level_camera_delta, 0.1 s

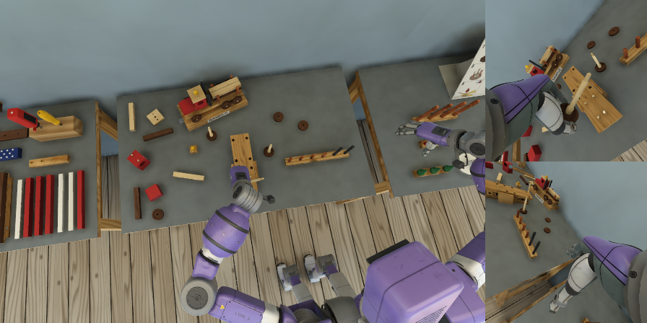R 610 944 310, 0 100 0, -70 0 72, 96, tips 15 -12 123, 21 106 124, 4 106 125, -13 107 122. L -17 990 170, -17 98 -13, 8 -12 -99, 27, tips 15 -17 124, 15 -73 125, 6 -45 62, -10 -42 56. Base. Camera 1181, 0 97 25, 100 0 0

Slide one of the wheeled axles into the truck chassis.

R500500500t500500500i500500500m500500500r500500500 L449508494498500520484t501481496i502518496m500500500r500500500
